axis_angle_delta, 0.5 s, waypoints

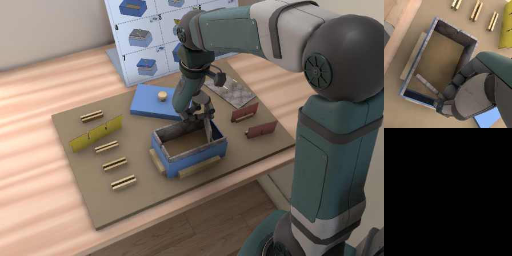R 371 -201 107, -45 -40 -80, 59 54 -60, 0, tips 18 38 123, 19 51 107, 6 44 68. Base. Camera 117 355 777, 30 -57 -76, -85 -52 6

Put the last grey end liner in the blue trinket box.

position: -0.9 -1.2 -1.7; rotation: 0.00 -0.01 1.00 19.1; thumb: 0.2 0.5 -0.1; index: 0.0 -0.1 0.0; middle: 0.0 0.0 0.0
base: 0.0 0.0 0.0
